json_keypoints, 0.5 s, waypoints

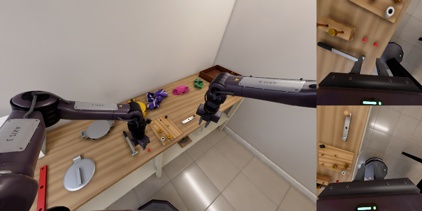R 540 -226 200, 0 1 -100, -50 -87 0, 24. L 434 129 96, 0 1 -100, -57 -82 0, 40. Base. Head 4 45. Camera 139 3 734, 71 5 -71, 7 -100 0
{"right": {"points": [540.9, -226.3, 320.3, 551.4, -206.6, 200.4, 529.5, -244.8, 200.3]}, "left": {"points": [434.4, 127.9, 216.2, 416.9, 104.1, 96.1, 451.2, 153.2, 96.3]}, "base": [0.0, 0.0, 0.000], "head": [0.074, 0.781]}

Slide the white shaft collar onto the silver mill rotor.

{"right": {"points": [541.0, -225.5, 320.4, 551.4, -206.0, 200.4, 529.5, -244.2, 200.4]}, "left": {"points": [434.2, 128.5, 216.2, 416.8, 104.4, 96.1, 451.2, 153.5, 96.2]}, "base": [-3.5, -18.0, -0.080]}
